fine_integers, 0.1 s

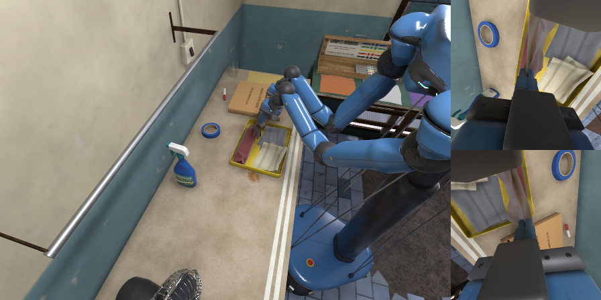R 517 -340 1035, 42 4 -91, 90 -11 41, 3. L 528 -216 1036, 41 -8 -91, -91 6 -42, 4. Base. Camera 459 716 1845, 18 -64 -75, -97 -26 -1
51706,-33957,103460,21077,19031,5096,301,52816,-21572,103552,-19339,20801,-5035,376,0,0,0

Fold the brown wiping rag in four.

51828,-33979,103322,21065,19041,5097,0,52938,-21594,103365,-19350,20786,-5037,87,2,-17,-3
